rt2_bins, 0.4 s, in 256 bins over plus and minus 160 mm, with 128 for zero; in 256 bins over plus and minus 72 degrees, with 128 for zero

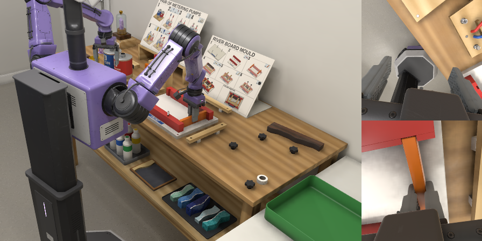R 507 -181 48, 0 0 -100, -18 -98 0, 14. L 455 330 186, 0 0 -100, 55 -84 0, 94. Base. Camera -745 -1112 958, 67 54 -51, 64 -77 4

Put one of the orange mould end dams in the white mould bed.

0 127 128 128 128 128 128 169 128 128 128 128 128 128 109 128 128 128
